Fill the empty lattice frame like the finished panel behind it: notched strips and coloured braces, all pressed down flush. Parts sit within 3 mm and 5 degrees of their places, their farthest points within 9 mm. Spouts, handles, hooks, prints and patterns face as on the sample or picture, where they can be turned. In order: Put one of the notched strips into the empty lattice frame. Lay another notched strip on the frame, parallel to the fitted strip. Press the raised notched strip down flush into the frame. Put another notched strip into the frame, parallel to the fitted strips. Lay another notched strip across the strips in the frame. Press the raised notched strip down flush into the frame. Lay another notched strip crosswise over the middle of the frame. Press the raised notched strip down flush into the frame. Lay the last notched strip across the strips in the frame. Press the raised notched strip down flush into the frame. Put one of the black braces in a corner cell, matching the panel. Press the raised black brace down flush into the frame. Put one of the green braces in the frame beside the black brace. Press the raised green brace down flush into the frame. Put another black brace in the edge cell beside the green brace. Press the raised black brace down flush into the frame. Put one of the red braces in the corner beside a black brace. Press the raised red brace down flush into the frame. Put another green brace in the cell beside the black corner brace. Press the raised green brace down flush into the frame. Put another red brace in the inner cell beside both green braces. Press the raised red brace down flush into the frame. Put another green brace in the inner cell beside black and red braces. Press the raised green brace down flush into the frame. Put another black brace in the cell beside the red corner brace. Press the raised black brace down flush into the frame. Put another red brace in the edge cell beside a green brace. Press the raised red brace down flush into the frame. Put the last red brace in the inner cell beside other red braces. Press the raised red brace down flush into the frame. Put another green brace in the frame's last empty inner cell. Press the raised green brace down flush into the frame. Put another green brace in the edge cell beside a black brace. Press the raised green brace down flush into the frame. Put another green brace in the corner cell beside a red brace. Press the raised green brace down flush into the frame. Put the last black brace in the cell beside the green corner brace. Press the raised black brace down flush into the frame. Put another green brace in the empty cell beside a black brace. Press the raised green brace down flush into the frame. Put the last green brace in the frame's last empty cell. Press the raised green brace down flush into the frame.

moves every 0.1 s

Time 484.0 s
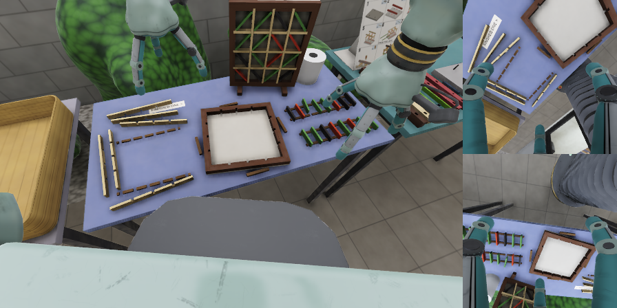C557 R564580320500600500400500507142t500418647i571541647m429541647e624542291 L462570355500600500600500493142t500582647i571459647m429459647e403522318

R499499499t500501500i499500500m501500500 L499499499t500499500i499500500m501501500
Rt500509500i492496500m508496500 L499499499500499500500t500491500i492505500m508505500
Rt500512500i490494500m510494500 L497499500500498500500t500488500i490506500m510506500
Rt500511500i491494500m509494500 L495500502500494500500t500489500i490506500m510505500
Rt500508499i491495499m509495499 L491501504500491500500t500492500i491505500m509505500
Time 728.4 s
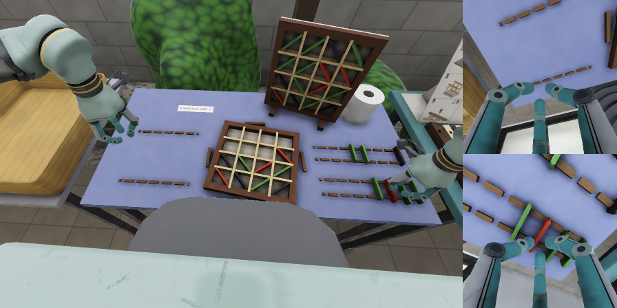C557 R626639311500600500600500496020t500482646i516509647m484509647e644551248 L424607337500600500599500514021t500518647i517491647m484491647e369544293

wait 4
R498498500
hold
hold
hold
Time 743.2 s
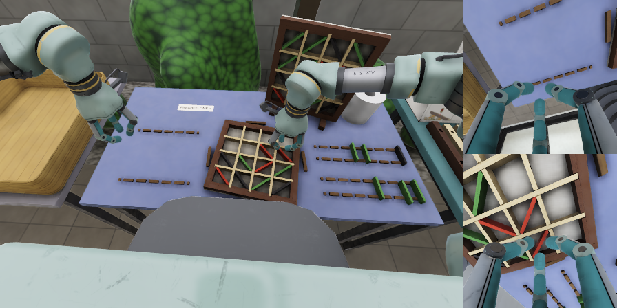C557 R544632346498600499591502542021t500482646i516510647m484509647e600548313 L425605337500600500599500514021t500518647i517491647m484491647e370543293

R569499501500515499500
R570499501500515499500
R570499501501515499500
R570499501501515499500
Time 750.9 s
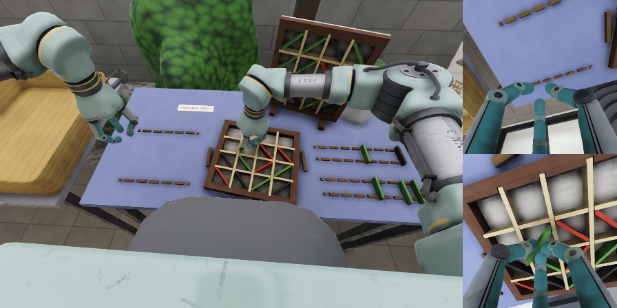C557 R515635349499600501552502415001t500488646i505505645m495505645e579560321 L425606337500600500599500514021t500518647i517491647m484491647e370543293

hold
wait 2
R502499499
hold
hold
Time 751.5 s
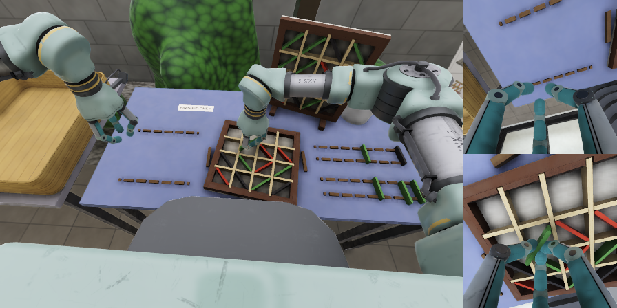C557 R515635349499600501552502415001t500488646i505505645m495505645e579560321 L425606337500600500599500514021t500518647i517491647m484491647e370543293

hold
R502502499
R502505498501500501500
R502507498
R501507498
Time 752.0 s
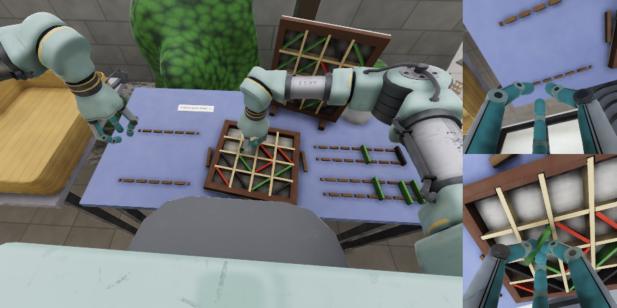C557 R515637349499600502553502415001t500488646i505505645m495505645e580561321 L425606337500600500599500514021t500518647i517491647m484491647e370543293

R501506498
R501506499
R501505499
R501505499
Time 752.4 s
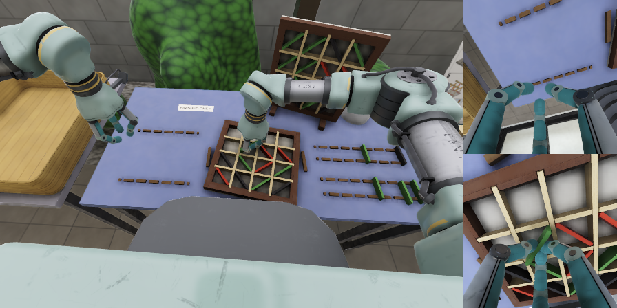C557 R515639349498600502552503415001t500488646i505505645m495505645e579563321 L425606337500600500599500514021t500518647i517491647m484491647e370543293

hold
R501504499
hold
hold
R501501499
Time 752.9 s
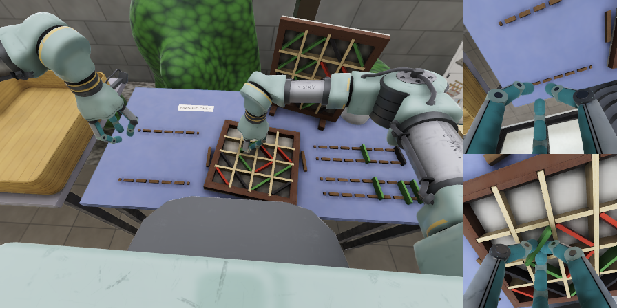C557 R515639349498600502552503415001t500488646i505505645m495505645e579563321 L425606337500600500599500514021t500518647i517491647m484491647e370543293

R501499499t500520489i478485482m522486482
Rt500507497i492495495m508495495
Rt500499500i501500500m499500500
Rt500498500i502501500m498501500
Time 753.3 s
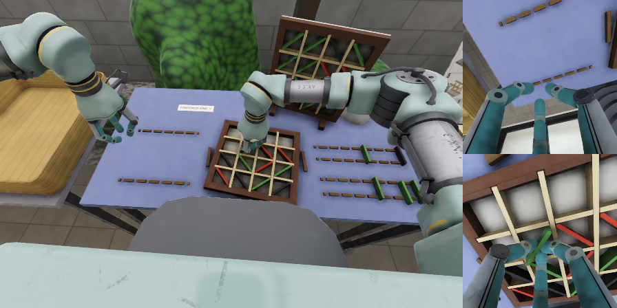C557 R515639349498600502553503415005t500487646i506506646m493507645e579563321 L425606337500600500599500514021t500518647i517491647m484491647e370543293

Rt500497500i502501500m498501500
Rt500496499i503501499m497501499
Rt500493500i510504500m492503501
Rt500495500i511504500m491503501
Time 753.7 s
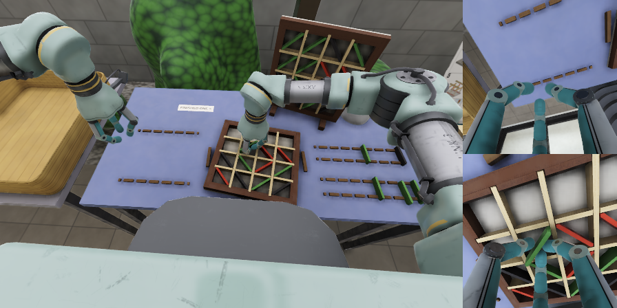C557 R515639349498600502552503415016t500481646i512509645m488508645e579563321 L425606337500600500599500514021t500518647i517491647m484491647e370543293

Rt500498500i508502501
Rt500500501
R501498499
R501495498
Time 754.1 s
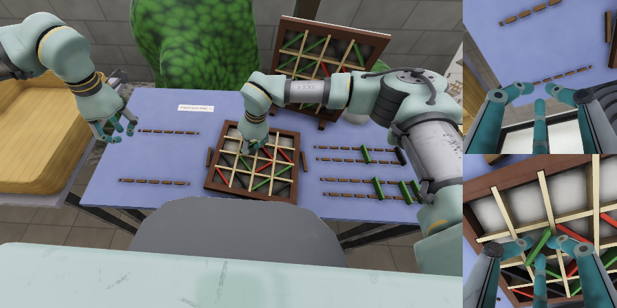C557 R515639349498600502553503415024t500480647i518510646m483510646e579563321 L425606337500600500599500514021t500518647i517491647m484491647e370543293

R501491498
R501487498
R501486499
R499488502
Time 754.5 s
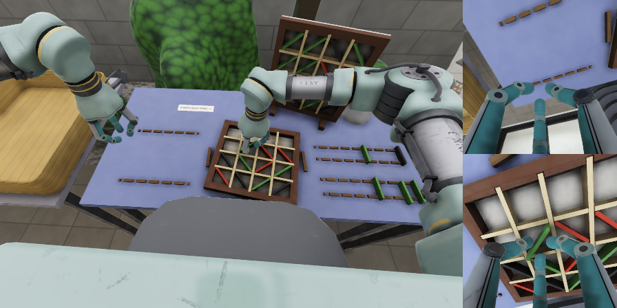C557 R515636349498600502552503415024t500480647i518510646m483510646e580561321 L425606337500600500599500514021t500518647i517491647m484491647e370543293

R497491504
R495495507
R495500507
R496505505
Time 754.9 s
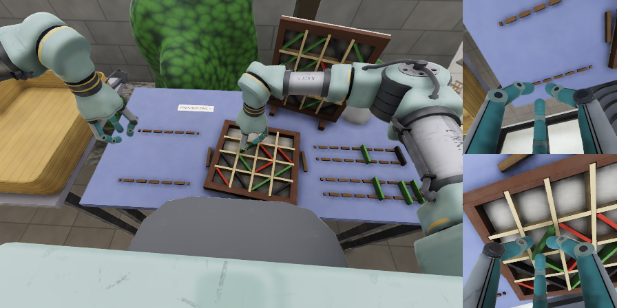C557 R514635351498600502552503415024t500480647i518510646m483510646e578560322 L425606337500600500599500514021t500518647i517491647m484491647e370543293

R498510502
R500512500
R501515499
R501517499i500500501
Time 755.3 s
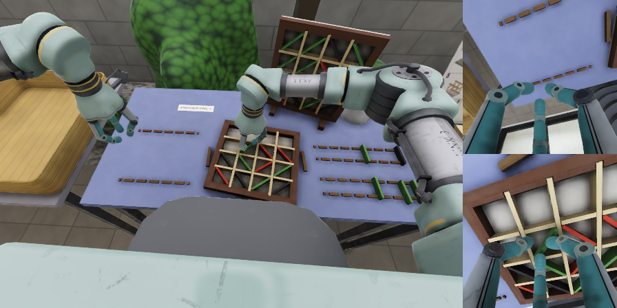C557 R513637352498600502552503415023t500480647i517509645m484510645e577561322 L425606337500600500599500514021t500518647i517491647m484491647e370543293

R501519499m499500502 L501499500
R502517499m498500502
R502514498i501502503m497501503
Ri502502503
